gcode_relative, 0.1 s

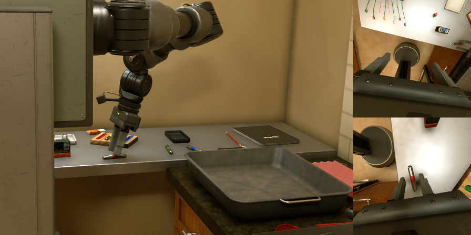R 511 -335 30, -5 31 -95, 99 13 -1, 36. L 457 -9 313, 0 0 -100, 0 -100 0, 110. Camera -1141 8 537, 93 -30 -23, -30 -95 4

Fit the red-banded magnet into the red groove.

T1 G91 G1 X-0.8 Y1.1 Z-2.9 A0.0 B0.0 C0.0 S30.3
